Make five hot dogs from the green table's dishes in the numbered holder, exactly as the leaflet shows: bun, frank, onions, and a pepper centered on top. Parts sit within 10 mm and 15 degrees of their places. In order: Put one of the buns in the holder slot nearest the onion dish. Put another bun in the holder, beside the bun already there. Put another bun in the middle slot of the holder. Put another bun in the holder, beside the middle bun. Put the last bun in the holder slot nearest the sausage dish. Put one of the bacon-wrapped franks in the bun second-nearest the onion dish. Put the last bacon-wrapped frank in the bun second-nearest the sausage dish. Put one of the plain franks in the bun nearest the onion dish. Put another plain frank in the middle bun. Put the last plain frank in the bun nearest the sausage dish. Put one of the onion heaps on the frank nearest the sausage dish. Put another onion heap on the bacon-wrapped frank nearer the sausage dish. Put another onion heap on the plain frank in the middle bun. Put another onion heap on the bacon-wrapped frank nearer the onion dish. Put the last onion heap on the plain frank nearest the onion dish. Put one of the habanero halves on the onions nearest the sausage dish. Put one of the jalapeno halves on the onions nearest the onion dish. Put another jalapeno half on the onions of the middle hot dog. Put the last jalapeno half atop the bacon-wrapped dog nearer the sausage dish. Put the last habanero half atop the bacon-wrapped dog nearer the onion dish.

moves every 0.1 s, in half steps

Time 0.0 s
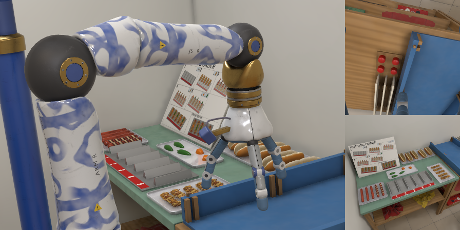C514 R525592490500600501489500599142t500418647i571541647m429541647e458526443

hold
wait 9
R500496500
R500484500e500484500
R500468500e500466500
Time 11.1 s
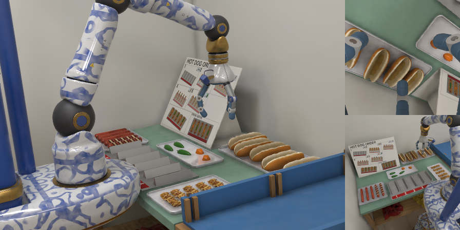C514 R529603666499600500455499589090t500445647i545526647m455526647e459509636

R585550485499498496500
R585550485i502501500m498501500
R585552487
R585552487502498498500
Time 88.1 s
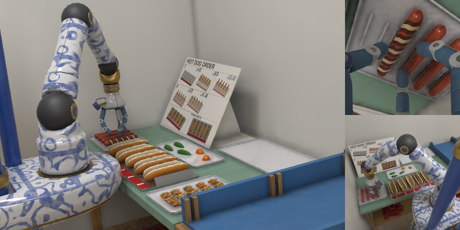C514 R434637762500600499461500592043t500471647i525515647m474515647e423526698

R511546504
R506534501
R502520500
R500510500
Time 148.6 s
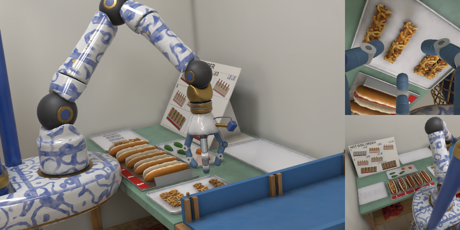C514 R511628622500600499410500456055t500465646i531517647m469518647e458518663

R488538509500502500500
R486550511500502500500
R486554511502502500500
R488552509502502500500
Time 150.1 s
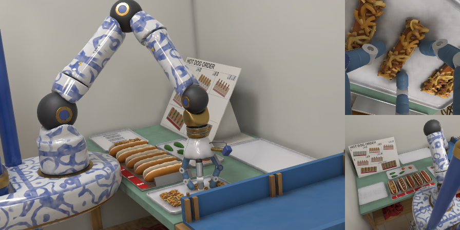C514 R507644625500600500409500459046t500470646i527515646m473516646e464524663

Rt500511500i490494500m510495500
Ri491495500m509494500
Rt500502498i497498498m501498498
Rt500503498i497497497m502497498
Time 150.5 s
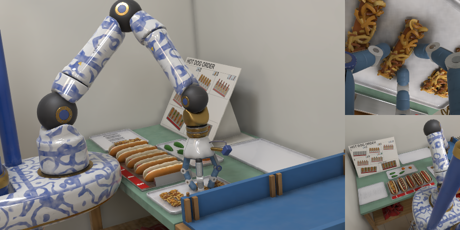C514 R507644625500600500409500459036t500473647i521513647m478514647e464524663

Ri499497497
Rt500507498i495496498m505496498
hold
hold
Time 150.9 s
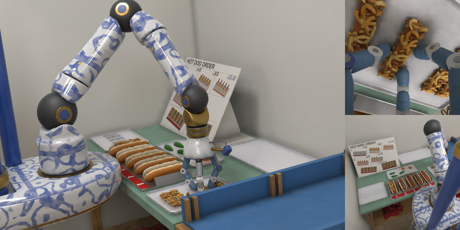C514 R507644625500600500409500459034t500474646i520513646m479513646e464524663

hold
hold
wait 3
R500496500
R500488500
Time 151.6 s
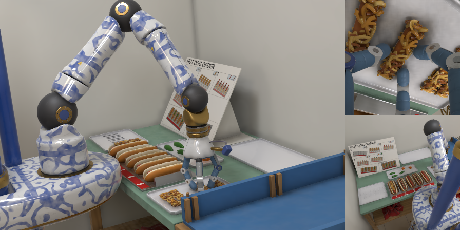C514 R507644625500600500409500459034t500474646i520513646m479513646e464524663

R500474500
R500462500
R497452507500496500500
R491448514500492500500
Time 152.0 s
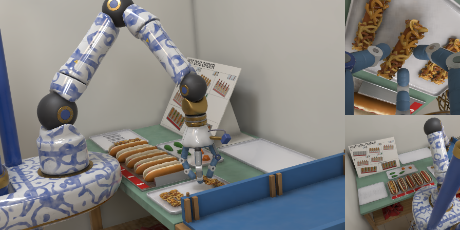C514 R507635626501600500410500457034t500474646i520513646m479513646e459520664

R478454532500482500500
R468468550500470502500
R459482571500458502500
R449490583500450502500
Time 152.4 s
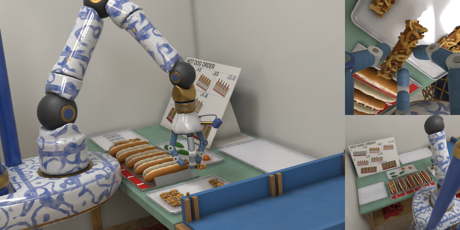C514 R499629638501600500423501436034t500474646i520513646m479513646e446513664

R445494591500446502500
R445496592500446502500
R445498592500446502500
R445496591500446502500
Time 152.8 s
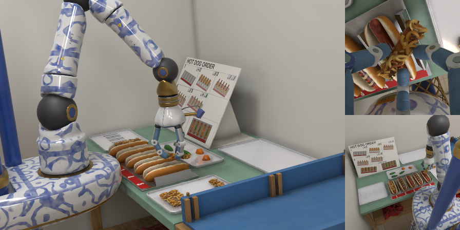C514 R487628658500600500455500411034t500474646i520513646m479513646e433507664

R447496590500446500500
R445496591502446502500
R445496591502446502500
R445494592500446502500
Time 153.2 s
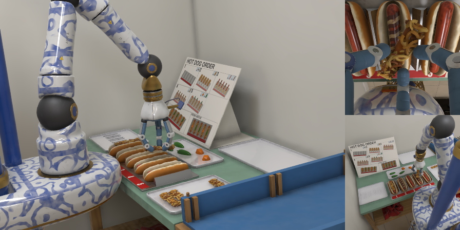C514 R475627677501600500495500400034t500474646i520513646m479513646e424504661

R445494592500446502500
R447496590502448502500
R453496581502452502500
R458496569500460502500
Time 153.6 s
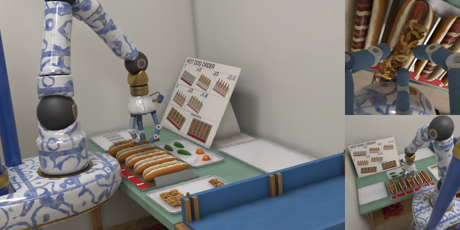C514 R464626696500600499532499405034t500474646i520513646m479513646e419504663

R470498550502472502500
R482498531502482502500
R493498514
R497500505500498500500
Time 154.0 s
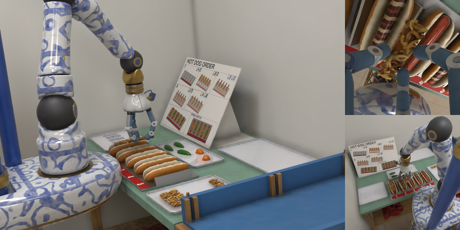C514 R461626702500600500543500410034t500474646i520513646m479513646e418504665

hold
hold
R499502504
R494504512
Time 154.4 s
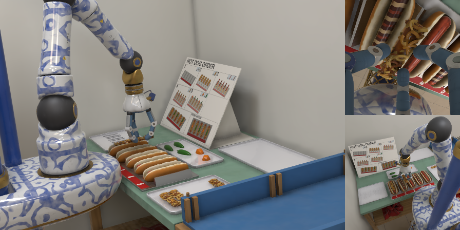C514 R460626702500600500543500410034t500474646i520513646m479513646e418505665

R490510521
R490514527
R489520525502500502500
R492524520
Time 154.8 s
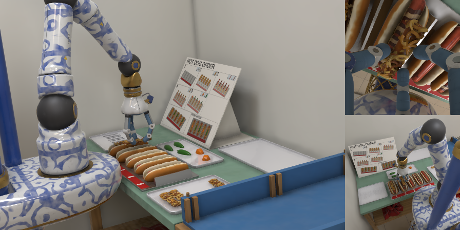C514 R458630708500600500543500410034t500474646i520513646m479513646e417506670

R496524511e498512527
R497520505
R498514500
R502508498
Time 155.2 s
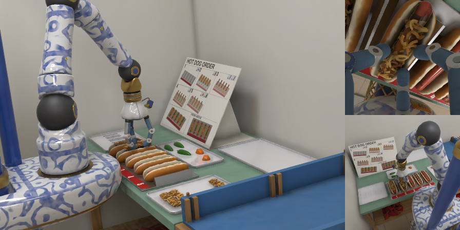C514 R457634709500600501543501410034t500474646i520513646m479513646e418509675

Rt500504499i499498499m501498499
Rt500499500i503500500m497500500
Rt500496500i506502501m494502501
Rt500496500i507502501m494502501
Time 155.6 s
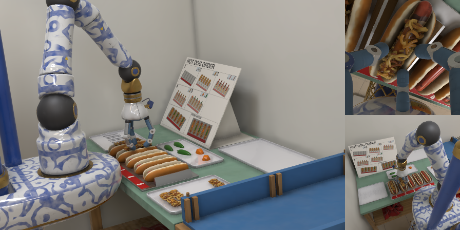C514 R458634708500600501543501410040t500471647i523514646m476514646e418509675

R500500500t500496500i506502501m495502501
Rt500498500i503501500m498501500
hold
Rt500501500
hold
R500498498
R502488498
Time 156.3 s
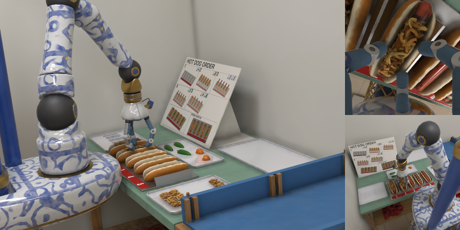C514 R457634708500600501543501410046t500469647i527515646m473516646e418509675

R498480502
R490486521
R484496537
R486508528
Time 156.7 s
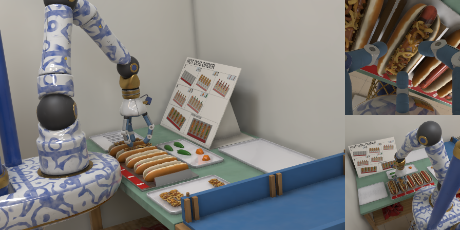C514 R456632711500600501543501410046t500469647i527515646m473516646e416508675

R496516509
R500512500500498500500
hold
R500502500500500500500
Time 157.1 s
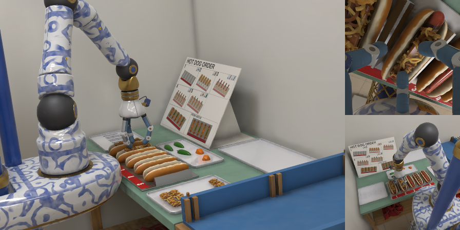C514 R455634714500600500544500410046t500469647i527516646m473515646e416509677

Ri500500501m500500501
hold
R500494498
R503484495500498500500t500497500i502502501m497502501
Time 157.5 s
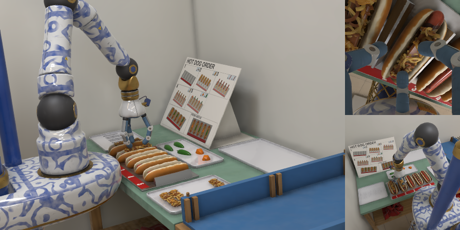C514 R455633714500600500543500410046t500469647i527516647m473516647e416509677

R511476485500492500500t500496500i503502500m496502500
R522474472500484500500t500496500
R539478454500474500500
R550484441500466500500
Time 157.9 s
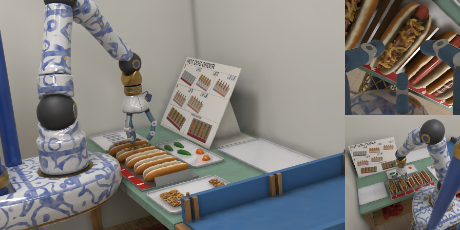C514 R460628708500600501554500416053t500465647i530517647m470517647e418507670

R558492429500460500500
R563498424498458500500
R565500424498456500500
R565500424498454500500
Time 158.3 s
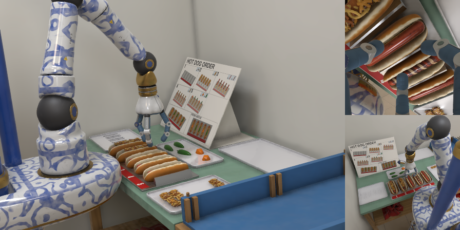C514 R473627692500600501577501436054t500465647i530518647m469517647e425505664

R564500422500454500500
R564500422500456500500
R564500422498456498500
R563500424498454498500
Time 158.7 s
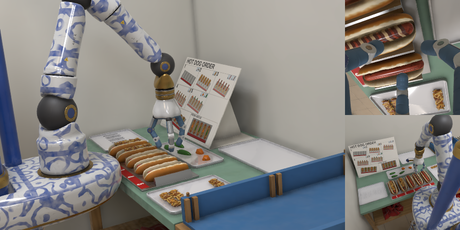C514 R487627675499600501594501465054t500465647i530518647m469518647e433506661

R563500424500454498500
R565500424500456500500
R565500424498456500500
R565500424498454498500
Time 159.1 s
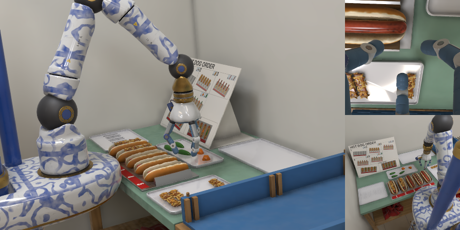C514 R501627659499600501600501498054t500465647i530518647m469518647e443509657

R562500422500454498500
R563500424500456500500
R558500431500460500500e545520482
R548500442500466498500
